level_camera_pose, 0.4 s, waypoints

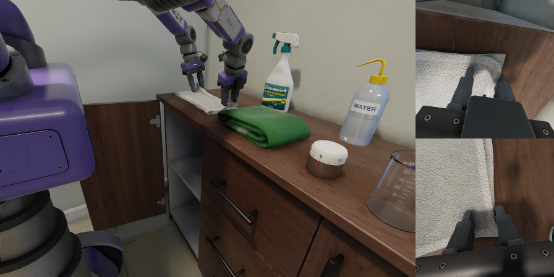R 92 198 749, 1 91 41, 82 -24 52, 36. L -37 197 941, 25 97 5, 82 -24 52, 36. Camera 1028, 2 44 90, 100 -5 0
R523550437501591541582476552036 L491549485525597505582476552036

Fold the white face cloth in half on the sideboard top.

R523548438501591541582476552039 L491548486525597505582476552039
